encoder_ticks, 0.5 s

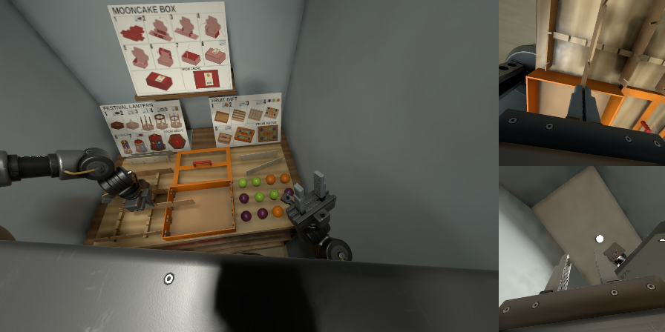R joints -21 -2 -8 129 -35 53 -6, 286 -108 528, 18 30 94, -56 82 -15, 40. L joints 78 66 -120 112 -52 -18 51, 356 435 153, 0 -2 -100, 98 18 0, 2. Torso joints 946. Base. Camera 121 5 830, 56 3 -83, 5 -100 0
1814,2030,1955,3511,1652,2655,1978,40,2931,2795,687,3322,1461,1841,2631,2,946,0,0,2048

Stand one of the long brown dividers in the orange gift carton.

1813,2030,1955,3512,1652,2654,1979,40,2895,2586,709,3426,1406,1734,2926,0,945,0,0,2048
